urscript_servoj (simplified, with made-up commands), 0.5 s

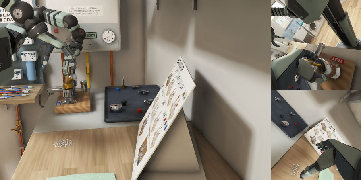R joints 157 51 61 137 73 -9 -8, 403 -209 248, 0 0 -100, 100 0 0, 81, tips 13 -10 103, 18 89 104, 3 90 105, -11 90 102. L joints 157 65 23 122 51 -49 -137, 334 262 131, 1 0 -100, 27 96 0, 56, tips 13 -5 105, 20 -73 105, 5 -74 105, -8 -33 55. Torso joints 766. Base. Camera 663 -1212 433, -1 97 -26, 100 0 -2
right: servoj([2.7485, 0.8864, 1.0573, 2.3875, 1.2739, -0.1607, -0.1321])
right: rq_move(0)
right: set_thumb([0.013, -0.010, 0.103])
right: set_index([0.018, 0.089, 0.104])
right: set_middle([0.003, 0.090, 0.105])
right: set_ring([-0.011, 0.090, 0.102])
left: servoj([2.7438, 1.1431, 0.4096, 2.1277, 0.8847, -0.8479, -2.3917])
left: rq_move(78)
left: set_thumb([0.013, -0.005, 0.105])
left: set_index([0.020, -0.073, 0.105])
left: set_middle([0.005, -0.074, 0.105])
left: set_ring([-0.008, -0.033, 0.055])
set_torso([0.766])
set_base([0.000, 0.000, 0.0000])

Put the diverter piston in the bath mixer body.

right: servoj([2.7453, 0.8876, 1.0553, 2.3894, 1.2724, -0.1556, -0.1316])
left: servoj([2.6652, 1.2429, 0.5788, 1.8787, 0.9758, -0.7073, -2.0937])
left: rq_move(161)
left: set_thumb([0.013, -0.020, 0.105])
left: set_index([0.020, -0.062, 0.105])
left: set_middle([0.005, -0.063, 0.105])
set_torso([0.767])
set_base([0.000, 0.000, -0.0002])
